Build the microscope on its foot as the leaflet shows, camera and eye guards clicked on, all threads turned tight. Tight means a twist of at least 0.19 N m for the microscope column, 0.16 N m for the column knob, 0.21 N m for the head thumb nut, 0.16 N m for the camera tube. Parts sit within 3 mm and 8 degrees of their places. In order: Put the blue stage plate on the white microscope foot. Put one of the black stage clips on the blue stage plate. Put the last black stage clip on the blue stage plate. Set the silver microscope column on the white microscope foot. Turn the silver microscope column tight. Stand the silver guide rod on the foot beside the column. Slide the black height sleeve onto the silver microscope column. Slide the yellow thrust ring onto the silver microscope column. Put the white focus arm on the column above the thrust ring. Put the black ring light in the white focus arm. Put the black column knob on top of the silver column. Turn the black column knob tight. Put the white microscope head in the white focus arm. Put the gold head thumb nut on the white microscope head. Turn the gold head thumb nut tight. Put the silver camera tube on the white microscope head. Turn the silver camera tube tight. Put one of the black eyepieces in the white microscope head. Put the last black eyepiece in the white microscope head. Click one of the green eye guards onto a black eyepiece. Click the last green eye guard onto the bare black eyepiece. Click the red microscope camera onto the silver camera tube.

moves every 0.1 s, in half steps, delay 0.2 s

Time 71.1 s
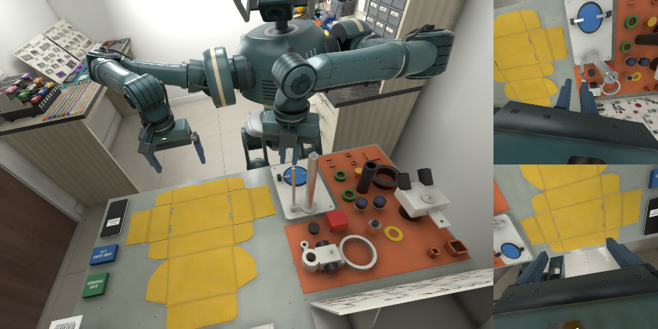C547 R440607355499600500401499486110e391558412 L508600346493600500599507487017e582557371

L588486524509428527500e633502532
L606496531510430529521e648514549
L609500533512430527500
L612500533514430527517
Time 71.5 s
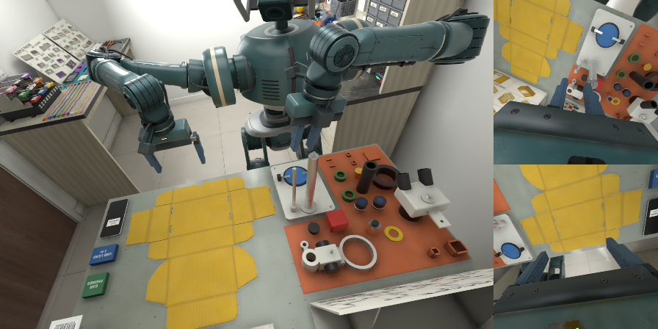C547 R440607355500600500401500486110e391558412 L527596352472596496585527546043e608557378

L610500532513430528500
L609506531513432528500
L597524526517434529500
L584546523522436530500e578552611
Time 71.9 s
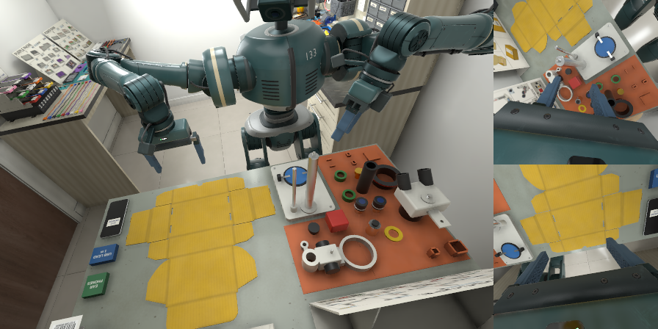C547 R440607355500600500401500485110e391558412 L551597358456589486543535583056e636565399

L569572519528438532500e562556608
L554590515530440537500e546558603
L547598512530442537500
L542596511529446534500
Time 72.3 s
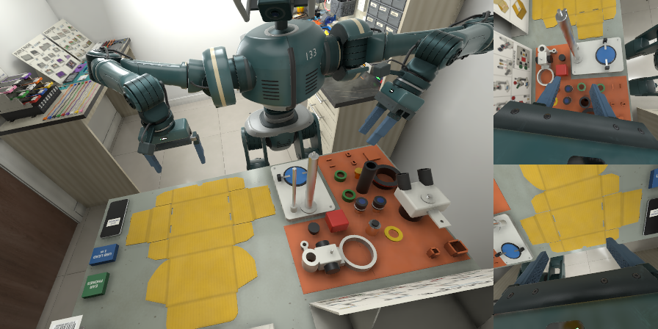C547 R440607355500600500401500486110e391558412 L563610362444580480497522597056e650578423

L534578509523458526500
L525556507513472518500
L513538503507486511500
L504526501503494503500
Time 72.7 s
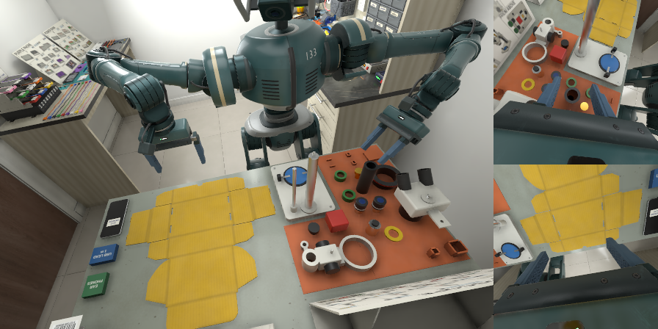C547 R440607355500600500401500486110e391558412 L571627364435571473463502593056e653584438

L501512498
hold
hold
L500514500
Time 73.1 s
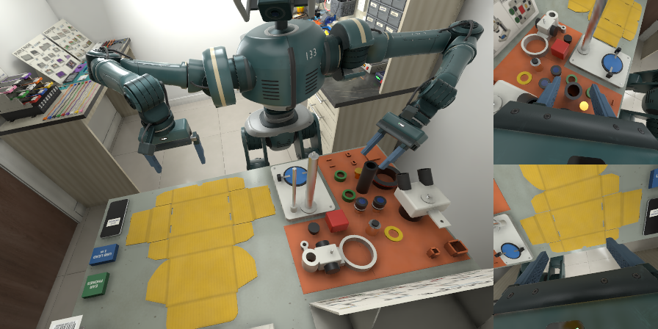C547 R440607355499600500401499486110e391557412 L571631364435571472461500592056e653585439

L498532499500502500500
L498542499
L500540500
L499532502
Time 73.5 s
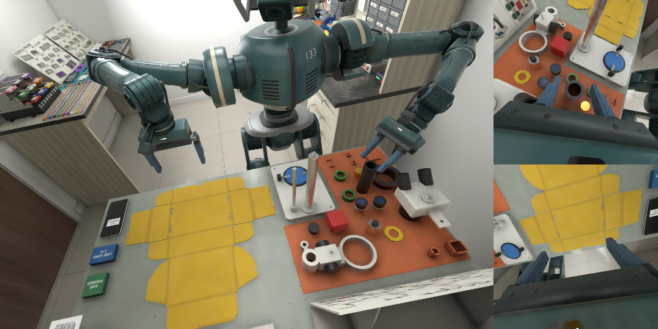C547 R440607355499600500401499486110e391557412 L571638364435571473462500592056e653586438

L500522500
L500510500
hold
L500500500
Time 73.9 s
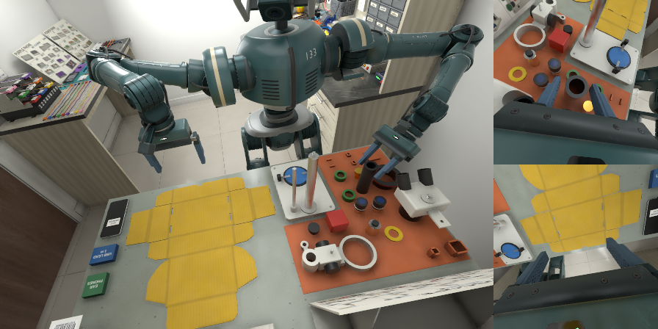C547 R440607355499600500401499486110e391557412 L571641364435571473462500592056e653587437

L500500500502500501460
L500500500502500501460
L500500500500500500460
L500500500500500500460
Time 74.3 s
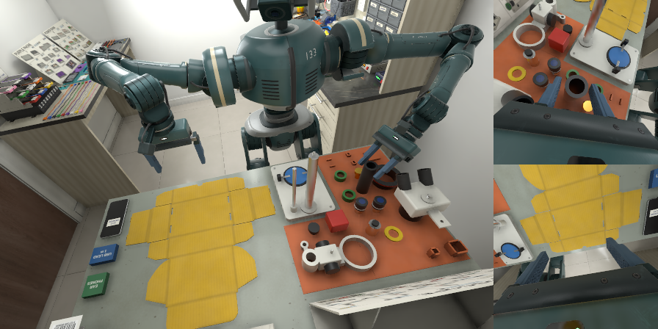C547 R440607355499600500401499486110e391557412 L571641364434571473462499592040e653587437

L500500500500500500463
hold
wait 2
L500474500
L496442499500504500500
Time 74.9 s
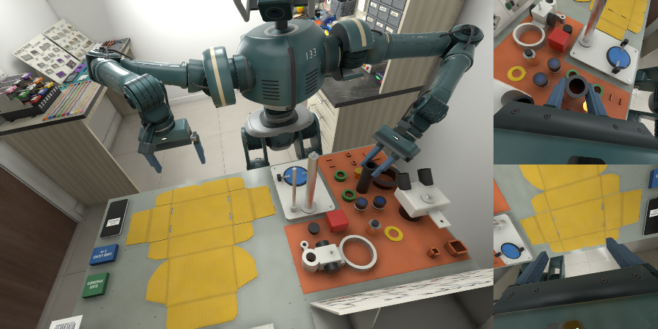C547 R440607355499600500401499486110e391557412 L571641364434571473462499592037e653587437

L488412498500510500500
L481390495500514500500
Re500502500 L477378494500516500500e494470462
L477374494500518500500e491460454
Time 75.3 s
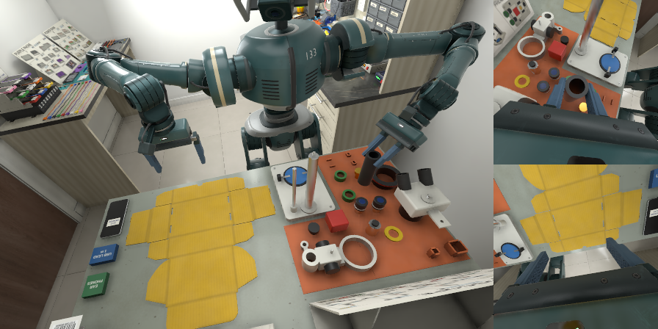C547 R440607355499600500401499486110e391557412 L568621364433571479469499595037e653584435

L475374496500518500500e489464450
L475376496500518500500e482462442
L474378494500518500500e478454441
L471382492500518500500
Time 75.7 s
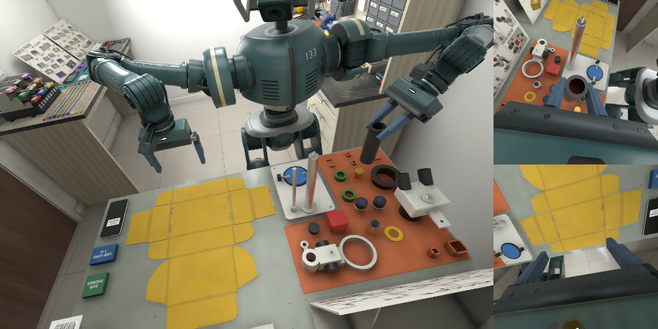C547 R440607355499600500401499486110e391558412 L563593362431572488482499598037e650576424

L456402488500518500500
L438424481500518500500
L416454474499518502500
L398476467499518502500
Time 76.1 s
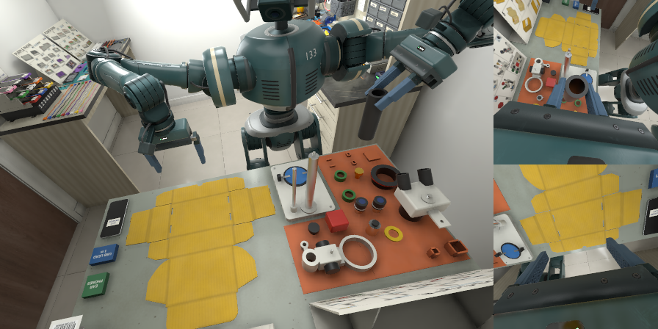C547 R440607355499600500401499486110e391558412 L552574359431572498496499600037e642566409

L388492461499516502500
L389500462499516502500e420478423
L417516472500512503500e440490447
L451528484500508503500
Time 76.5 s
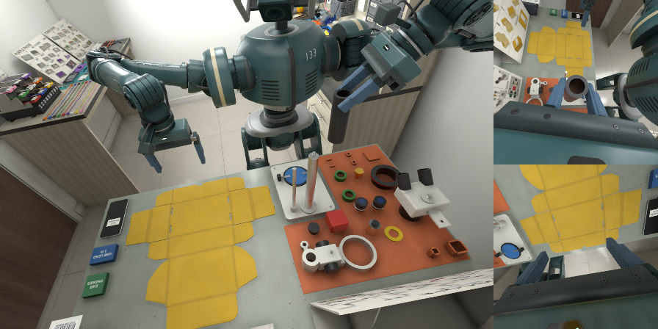C547 R440607355499600500401499486110e391558412 L529572351431572507509499600037e626560390

L482530493499504502500
L497524497499502502500
L500512500
L500504500
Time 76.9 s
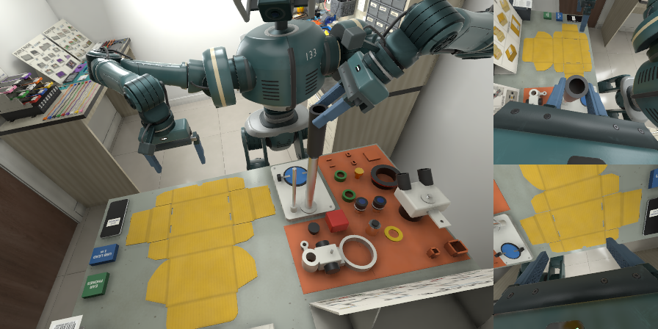C547 R440607355499600500401499485110e391558412 L525578350430571509512499599037e622562386

hold
hold
L500506500
L499512502
L500514500
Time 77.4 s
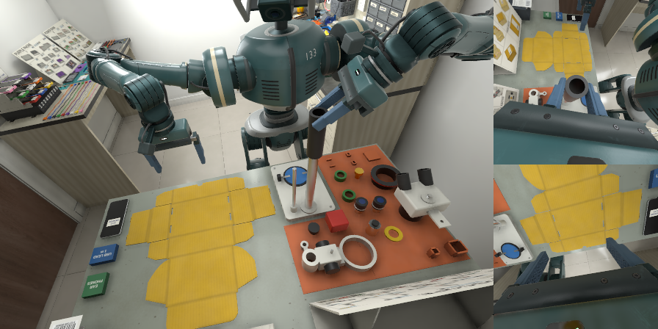C547 R440607355499600500401499486110e391558412 L524579350430571509512499599037e622562386

L500512500
hold
hold
hold
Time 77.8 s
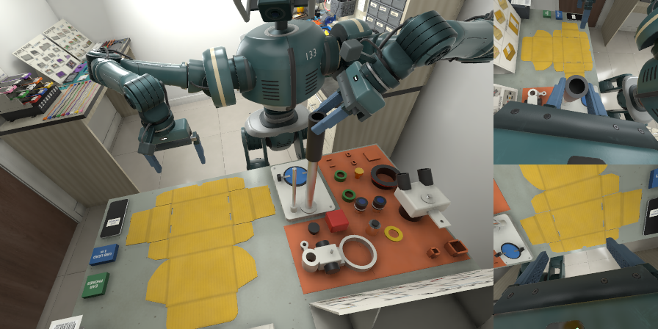C547 R440607355499600500401499486110e391558412 L524581350430571509512499599037e623564386

L502520501
L500542500
L501554498
L501556498
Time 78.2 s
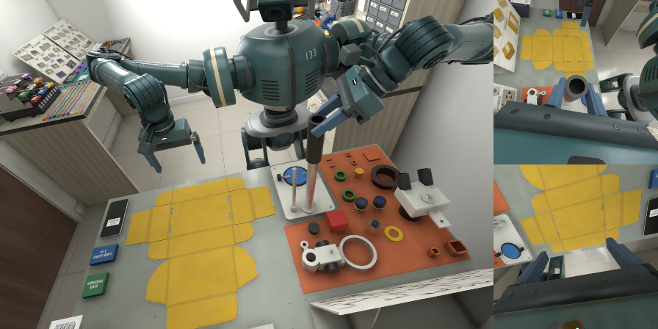C547 R440607355499600500401499486110e391558412 L524586350430571509512499599037e624566386

L500558500
L500558500
L500558500e509522502
L500558500e504516501
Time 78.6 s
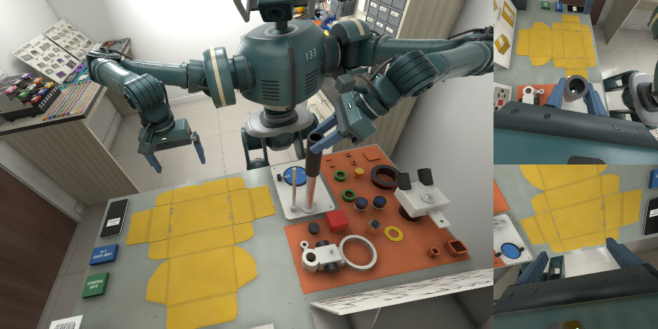C547 R440607355499600500401499486110e391558412 L524598350430571509512499599037e625572385

L502558501e504522501
L502556501
L500556500
L500558500
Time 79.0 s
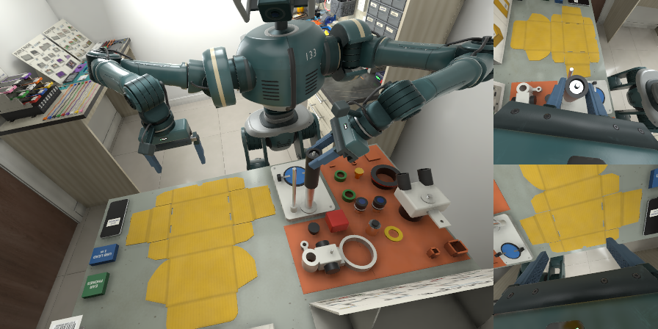C547 R440607355499600500401499486110e391558412 L524612351430571509512499599037e627577386

L500558500
L500556500
L500556500
L500556500
